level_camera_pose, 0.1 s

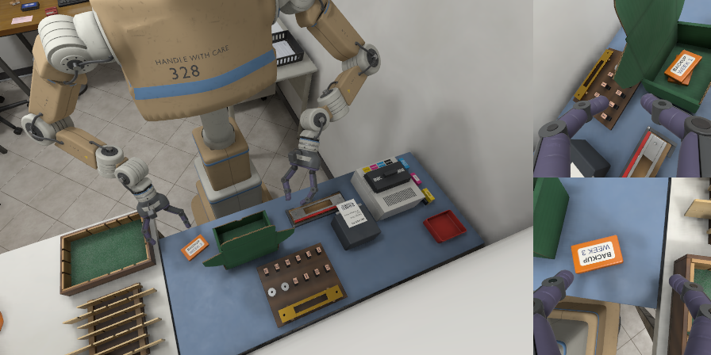R -316 851 309, 29 84 -46, -89 5 -46, 103, tips 0 -61 146, 0 59 147. L 89 726 369, -20 63 -75, -80 34 50, 33, tips 0 28 146, 0 -22 146. Base. Camera 941, 0 85 52, 100 0 0
R421713327529584454411505454103t500500500i500500500 L522681342480563425420534550033t500500500i500500500 B500500500

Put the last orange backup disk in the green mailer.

R428716326532585458417503444103 L525671340463564432440540570023t500492498i500507498
